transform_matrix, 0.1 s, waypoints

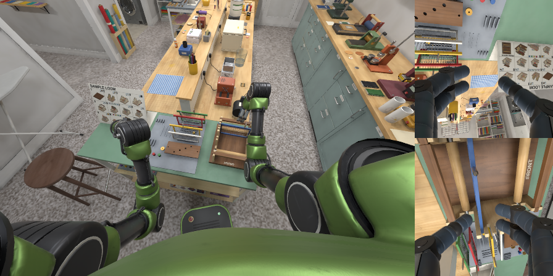R 593 -295 265, -7 22 -97, -92 36 15, 30, tips 0 -24 146, 12 23 147, -12 23 147. L 516 245 377, 57 4 -82, 21 96 20, 38, tips 0 28 146, 12 -27 147, -12 -27 147. Base. Camera 101 -13 899, 51 -9 -85, -17 -99 0
right matrix: -0.387 -0.920 -0.066 0.593 -0.905 0.365 0.220 -0.295 -0.179 0.145 -0.973 0.265; gripper: 0.030; thumb: 0.000 -0.024 0.146; index: 0.012 0.023 0.147; middle: -0.012 0.023 0.147
left matrix: -0.792 0.213 0.572 0.516 0.286 0.957 0.040 0.245 -0.539 0.195 -0.820 0.377; gripper: 0.038; thumb: 0.000 0.028 0.146; index: 0.012 -0.027 0.147; middle: -0.012 -0.027 0.147
base: 0.000 0.000 0.000

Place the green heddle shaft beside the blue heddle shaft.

right matrix: -0.387 -0.920 -0.063 0.593 -0.903 0.364 0.228 -0.297 -0.187 0.145 -0.972 0.264
left matrix: -0.790 0.218 0.574 0.516 0.291 0.956 0.039 0.243 -0.540 0.198 -0.818 0.377; index: 0.012 -0.027 0.146; middle: -0.012 -0.028 0.147
base: 0.007 0.048 -0.112
